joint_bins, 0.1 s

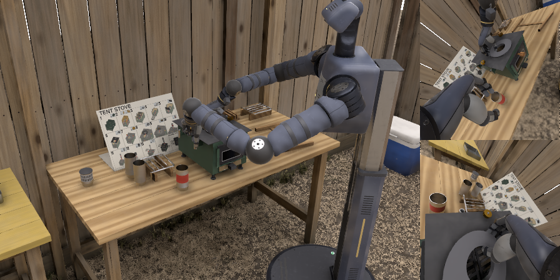R joints 48 50 -63 106 33 -68 59, 569 -235 938, 1 2 -100, 100 -6 1, 30, tips 15 28 124, 21 73 125, 5 72 126, -13 68 122, -27 69 109. L joints 61 23 -52 75 81 -76 -42, 597 55 1008, 1 0 -100, -16 99 0, 38, tips 16 -20 124, 24 -73 125, 6 -73 125, -10 -40 66, -21 -40 59. Torso joints 779. Base. Camera 394 1623 1836, 8 -88 -46, -100 -10 1

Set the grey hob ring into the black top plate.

128 128 128 128 128 128 128 86 128 127 128 128 129 128 128 129 128 128 129 128 128 130 128 128 128 128 127 128 128 128 100 128 128 128 128 128 128 128 128 128 128 128 128 128 128 128 128 128 128 128
